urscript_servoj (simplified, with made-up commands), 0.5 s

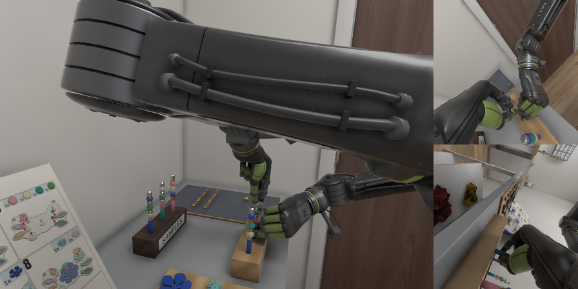R joints 70 -2 -101 56 -14 36 4, 482 248 70, 46 81 -37, -87 50 0, 0, tips 16 36 124, 17 56 126, 7 45 63, -10 43 56, -22 42 51. L joints 114 64 -123 109 96 -40 -1, 482 250 156, 0 1 -100, -75 67 1, 3, tips 15 -36 124, 24 -53 125, 7 -56 125, -10 -43 56, -22 -42 51. Torso joints 471. Base. Camera -65 479 404, 95 -22 -21, -22 -97 3
right: servoj([1.2189, -0.0265, -1.7569, 0.9800, -0.2500, 0.6274, 0.0669])
right: rq_move(255)
right: set_thumb([0.016, 0.036, 0.124])
right: set_index([0.017, 0.056, 0.126])
right: set_middle([0.007, 0.045, 0.063])
right: set_ring([-0.010, 0.043, 0.056])
right: set_little([-0.022, 0.042, 0.051])
left: servoj([1.9909, 1.1221, -2.1495, 1.9049, 1.6761, -0.6930, -0.0147])
left: rq_move(247)
left: set_thumb([0.015, -0.036, 0.124])
left: set_index([0.024, -0.053, 0.125])
left: set_middle([0.007, -0.056, 0.125])
left: set_ring([-0.010, -0.043, 0.056])
left: set_little([-0.022, -0.042, 0.051])
set_torso([0.471])
set_base([0.000, 0.000, 0.0000])

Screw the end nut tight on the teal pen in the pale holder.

right: servoj([1.2177, -0.0236, -1.7569, 0.9823, -0.2506, 0.6275, 0.0659])
right: set_thumb([0.019, 0.050, 0.119])
right: set_index([0.018, 0.042, 0.120])
left: servoj([1.7603, 0.9879, -1.9059, 1.5186, 2.2841, -1.1085, -1.2022])
left: rq_move(255)
left: set_thumb([0.015, -0.046, 0.121])
left: set_index([0.023, -0.049, 0.124])
left: set_middle([0.006, -0.050, 0.123])
left: set_ring([-0.010, -0.042, 0.056])
left: set_little([-0.021, -0.041, 0.051])
set_base([0.000, 0.000, -0.0001])
